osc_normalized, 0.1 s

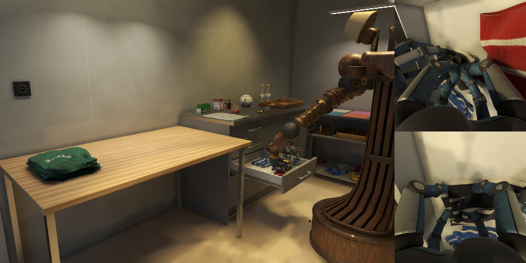R 585 -74 504, 0 0 -100, 70 71 0, 84, tips 0 -52 179, 51 0 179, 0 52 179, -52 0 179. L 574 52 509, 1 -69 -72, -71 50 -49, 6, tips 0 14 174, 13 1 173, -1 -12 172, -9 4 171. Base. Camera -448 2118 1319, 68 -70 -22, -72 -70 0

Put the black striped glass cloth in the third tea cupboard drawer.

[-0.001, 0.002, 0.023, 0.000, 0.000, 0.000, 0.15, 0.000, 0.000, 0.000, 0.000, 0.000, 0.000, 0.000, 0.000, 0.000, 0.000, 0.000, 0.000, 0.000, 0.000, 0.000, 0.000, 0.000, 0.000, 1.00, 0.000, 0.000, 0.000, 0.000, 0.000, 0.000, 0.000, 0.000, 0.000, 0.000, 0.000, 0.000, 0.000, 0.000, 0.000]
